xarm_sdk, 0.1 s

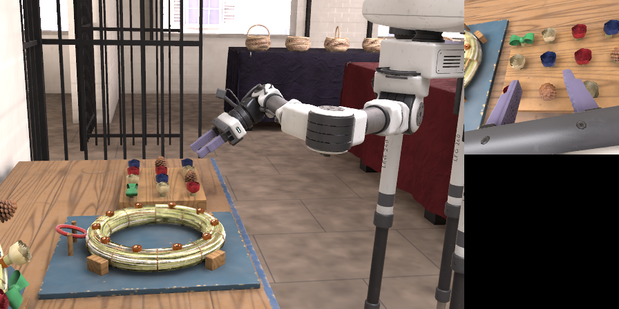R 705 -200 125, 82 -7 -57, -8 -100 0, 57. Base. Camera 1174 1117 482, -38 -89 -26, -92 39 2
arm.set_servo_cartesian([705.2, -199.7, 125.0, 179.6, -55.4, -4.1])
arm.set_gripper_position(442)
base.move(0.0, 0.0, 0.0)

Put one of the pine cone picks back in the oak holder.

arm.set_servo_cartesian([706.2, -200.0, 100.0, 179.6, -55.3, -2.8])
arm.set_gripper_position(401)
base.move(0.1, -0.1, 0.0)
